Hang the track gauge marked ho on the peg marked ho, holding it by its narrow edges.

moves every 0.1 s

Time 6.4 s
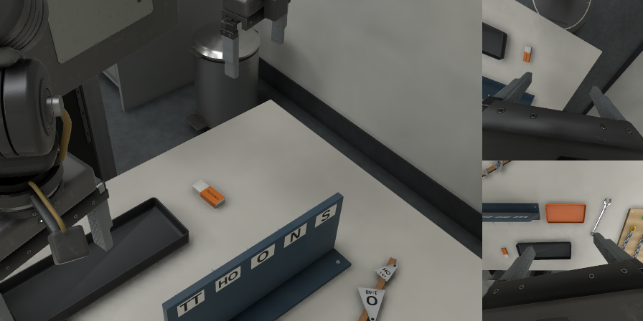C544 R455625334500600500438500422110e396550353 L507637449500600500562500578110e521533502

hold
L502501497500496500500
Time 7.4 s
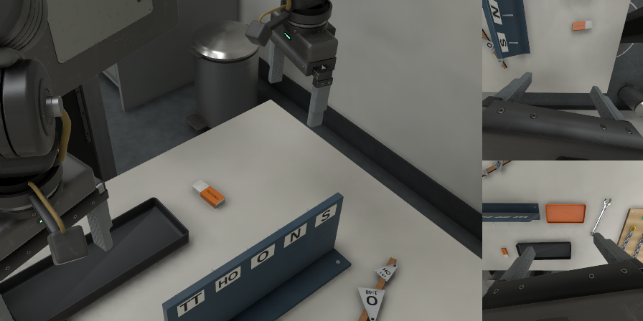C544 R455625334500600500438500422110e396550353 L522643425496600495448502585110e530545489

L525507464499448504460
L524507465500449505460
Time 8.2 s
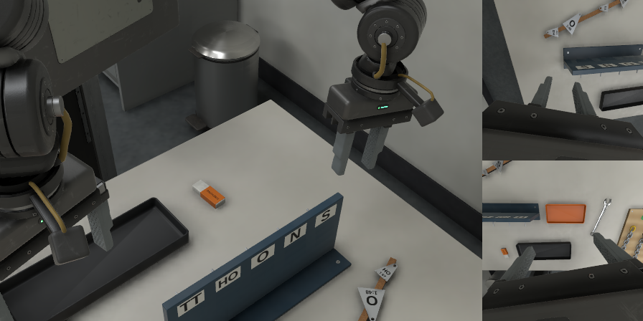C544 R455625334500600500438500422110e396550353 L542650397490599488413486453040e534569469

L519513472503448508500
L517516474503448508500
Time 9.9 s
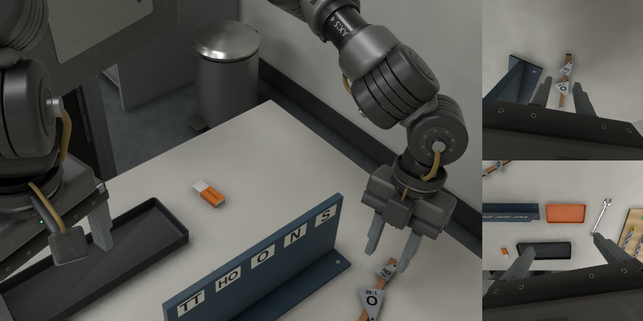C544 R455625334500600500438500422110e396550353 L554677379485597479579500439040e524605449

L500525500500501501500e500518500
L500525499e501516501
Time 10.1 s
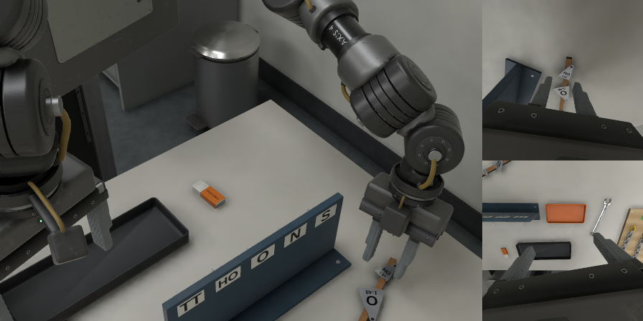C544 R455625334500600500438500422110e396550353 L553682379484597480579500438040e524608449

L501517499e501510502
L501508500e502504501
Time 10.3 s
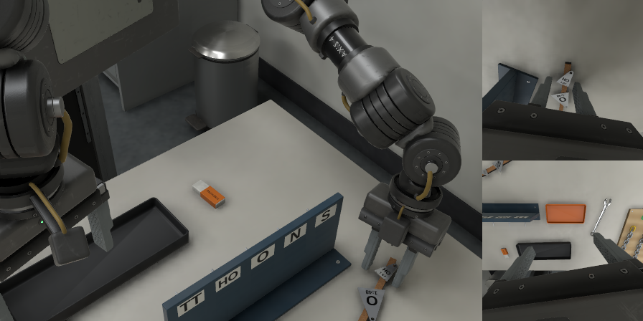C544 R456625334500600500438500422110e396550353 L554686378484597480579500438040e524611449

hold
hold
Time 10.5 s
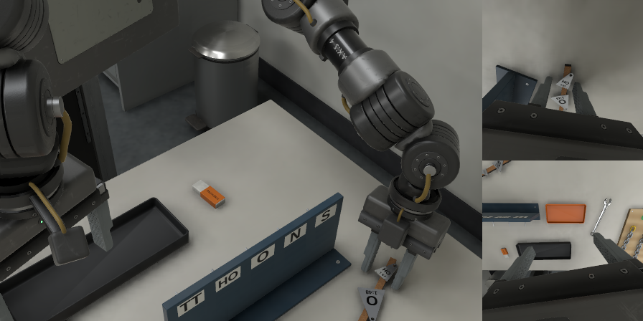C544 R455625334500600500438500422110e396550353 L554687378484597480579500438040e524611449

hold
L500500500500500500481
hold
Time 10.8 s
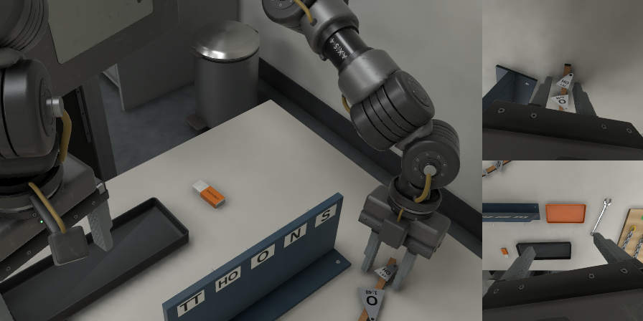C544 R455625334500600500438500422110e396550353 L554687378484597480579500438040e524611449

hold
hold
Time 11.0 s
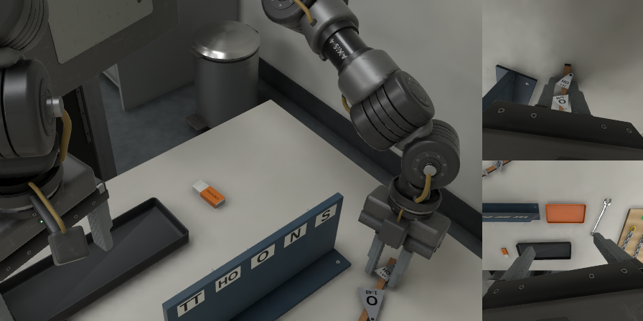C544 R455625334500600500438500422110e396550353 L554687378484597480579500438027e524611449

hold
hold
L500499501500500500496
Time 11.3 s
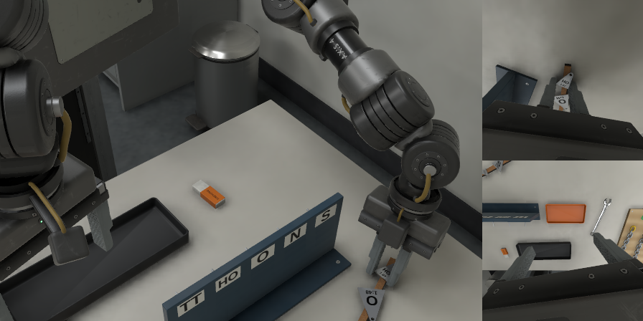C544 R455625334500600500438500422110e396550353 L554687378484597480579500438023e524611449

L500495501
L500489500
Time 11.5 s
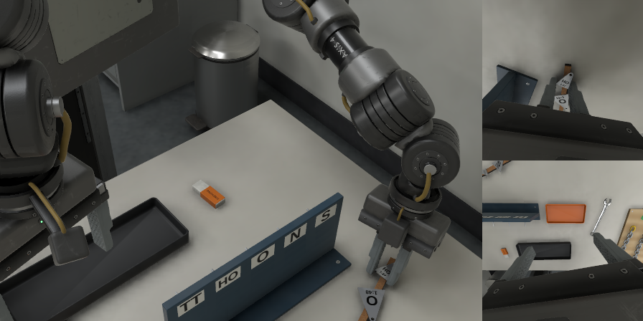C544 R455625334500600500438500422110e396550353 L554686378484597480579500438023e525610449

L499479500
L498469499499501499500
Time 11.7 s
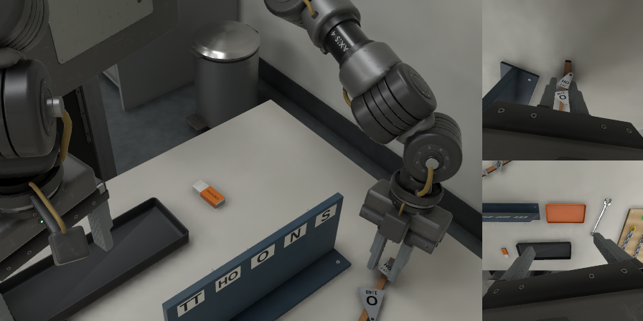C544 R456625334500600500438500422110e396550353 L553682378484596479579500438023e525607449

L495457498497504496500
L491448498494508493500
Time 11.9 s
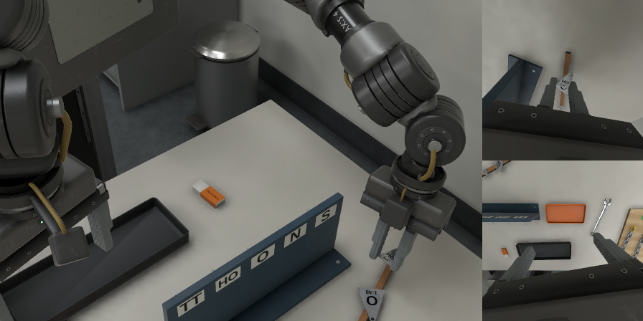C544 R455625334500600500438500422110e396550353 L553677378485596479578498437023e526599451

L486445497491514489500
L481447494488519484500
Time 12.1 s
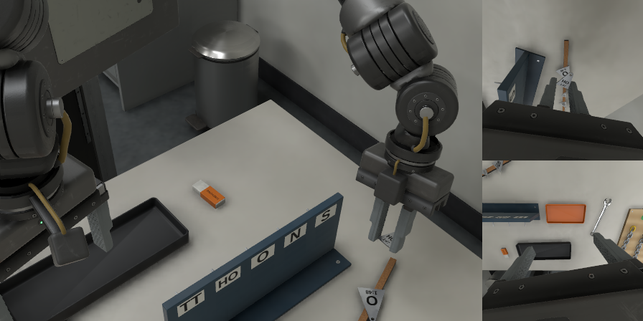C544 R455625333500600500438500422110e396550353 L551665377489596474573490432023e530588456

L477455492486521481500
L476464491487522479500e504459524
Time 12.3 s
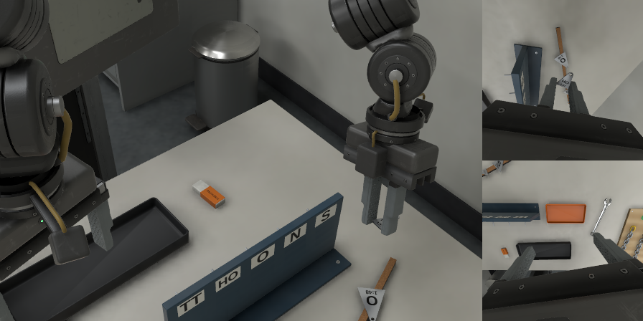C544 R455625334500600500438500422110e396550353 L546653375500593464556470423023e533578463

L474472490488522477500e495464516
L472478489489521476500
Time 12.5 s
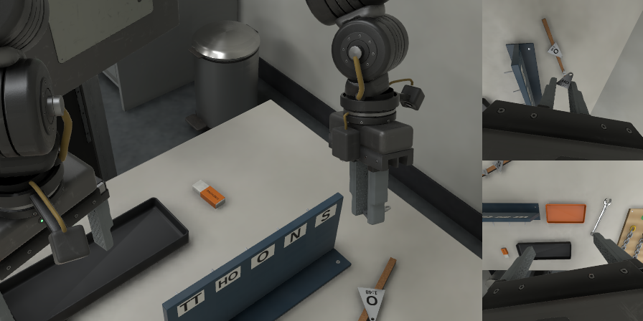C544 R456625334500600500438500422110e396550353 L540646373508589455537456418023e532570466

L470486488491518478500
L471492487493514481500
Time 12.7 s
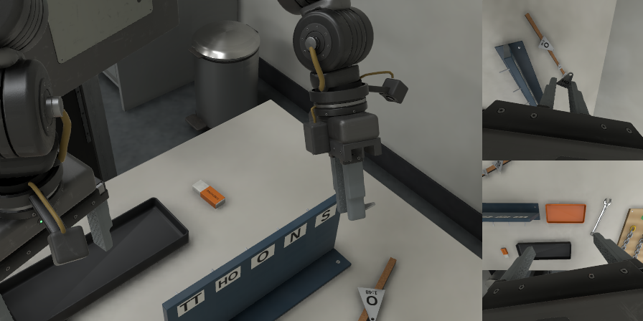C544 R455625334500600500438500422110e396550353 L534643371516584448517445418023e529565467

L476498489496509488500
L484501493498504494500
